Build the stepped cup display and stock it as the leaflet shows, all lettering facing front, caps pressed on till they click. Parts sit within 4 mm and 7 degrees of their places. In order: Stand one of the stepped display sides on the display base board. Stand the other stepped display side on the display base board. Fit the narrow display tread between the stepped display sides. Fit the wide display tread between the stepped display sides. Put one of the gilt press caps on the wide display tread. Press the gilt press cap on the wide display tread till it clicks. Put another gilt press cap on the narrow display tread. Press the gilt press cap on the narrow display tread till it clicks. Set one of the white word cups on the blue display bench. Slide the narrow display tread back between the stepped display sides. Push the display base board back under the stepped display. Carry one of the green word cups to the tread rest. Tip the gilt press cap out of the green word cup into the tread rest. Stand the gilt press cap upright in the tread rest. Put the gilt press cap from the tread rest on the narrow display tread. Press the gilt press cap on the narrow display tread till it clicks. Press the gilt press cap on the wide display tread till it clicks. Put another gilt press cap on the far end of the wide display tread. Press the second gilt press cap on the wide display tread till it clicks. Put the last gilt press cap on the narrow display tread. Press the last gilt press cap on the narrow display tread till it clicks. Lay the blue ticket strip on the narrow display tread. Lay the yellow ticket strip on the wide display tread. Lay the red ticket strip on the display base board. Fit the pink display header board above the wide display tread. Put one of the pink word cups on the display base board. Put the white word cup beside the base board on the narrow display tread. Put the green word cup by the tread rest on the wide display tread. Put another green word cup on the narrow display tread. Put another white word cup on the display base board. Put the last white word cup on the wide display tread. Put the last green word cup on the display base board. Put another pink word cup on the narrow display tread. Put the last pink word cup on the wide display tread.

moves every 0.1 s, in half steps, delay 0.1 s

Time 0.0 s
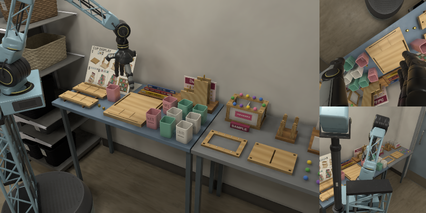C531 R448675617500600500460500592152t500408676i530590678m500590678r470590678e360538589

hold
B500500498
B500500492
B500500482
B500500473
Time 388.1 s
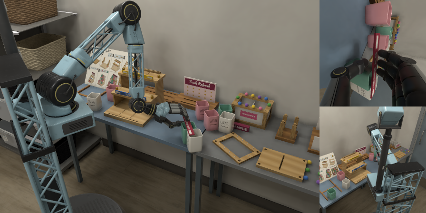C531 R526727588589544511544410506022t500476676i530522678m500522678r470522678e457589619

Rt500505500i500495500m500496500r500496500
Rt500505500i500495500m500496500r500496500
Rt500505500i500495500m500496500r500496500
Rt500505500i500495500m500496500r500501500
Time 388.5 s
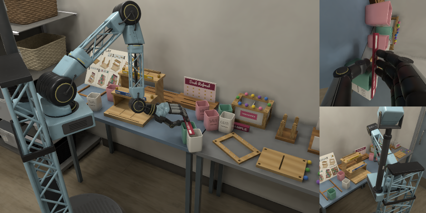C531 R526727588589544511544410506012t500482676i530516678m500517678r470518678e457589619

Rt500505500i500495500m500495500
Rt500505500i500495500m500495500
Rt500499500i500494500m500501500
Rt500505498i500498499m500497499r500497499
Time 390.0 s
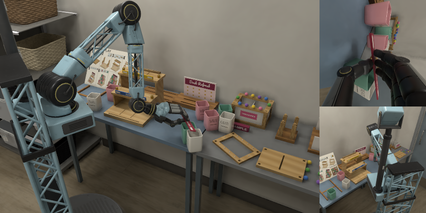C531 R526727588589543511543410506000t500491674i530510678m500514678r470519678e457589620

R498476498
R498466500501502504500
R499470506499506510500
R497480510499510518500t500518491i500486493r500487494
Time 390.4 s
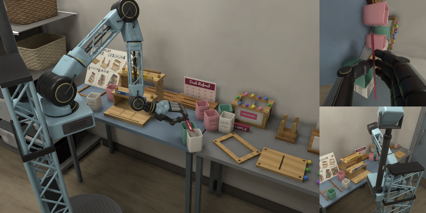C531 R525722588589545511545411505000t500491673i530510678m500513678r470516678e453581617

R493486511498514529500
R491488511499516535500
R492488515499518536500
R492488515499518536500
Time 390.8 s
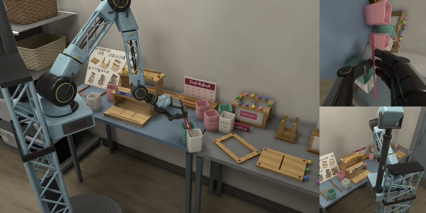C531 R524720590580559503559420502000t500491673i530510678m500513678r470516677e445569611

R492488517499518538500
R494490513501518538500
R494490515503518538500
R494492515505516536500t500517492m500485494
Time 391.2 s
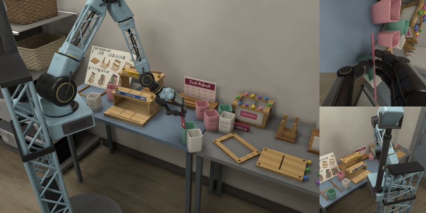C531 R522719593559580494580441491000t500491673i530510678m500513678r470516677e435557606

R494490515505516536500
R493492511507518537500
R494492513507518537500
R495494511509518535500
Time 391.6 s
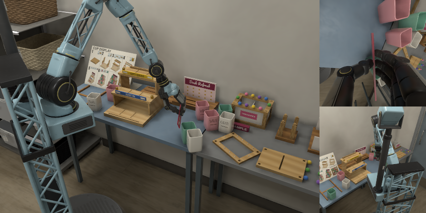C531 R519717597535593492591464478000t500491674i530510678m500513678r470516677e433556605

R495494511509516533500
R497496508508514529500
R499496506507510521500
R499498504504506514500
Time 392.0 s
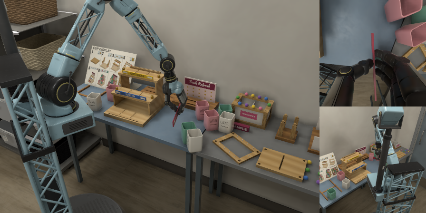C531 R518716599513599495593486467000t500491674i530510678m500513678r470516677e438557603

hold
hold
hold
R486500502502510500500t500516493i500485493m500485493
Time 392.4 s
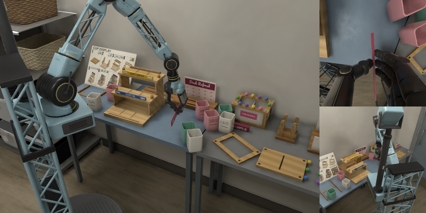C531 R518716600509599496593490465000t500491674i530510678m500513678r470516677e439557603

R469500508502520500500
R453498513500528498500
R444496516500534500500
R440496516500536500500
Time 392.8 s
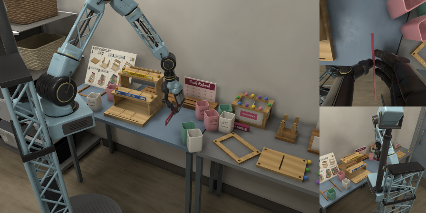C531 R512716601509599496588490454000t500491674i530510678m500513678r470516677e434556605

R439496514500538500500
R439496514500538500500
R440496516500538500500
R440496516500538500500
